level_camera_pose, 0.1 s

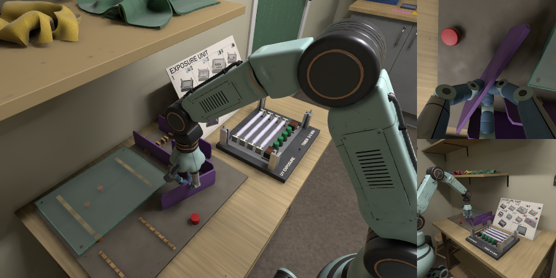R -49 617 503, 0 100 -1, -55 0 83, 0, tips 0 -11 146, 5 5 145, -4 5 146. Base. Camera 690, 1 66 75, 100 -2 0
R488654376500600499445500583000t500500500i500500500m500500500 B500500500

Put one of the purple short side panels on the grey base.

R488648376500600500445500583037t500529480i469480469m531480466
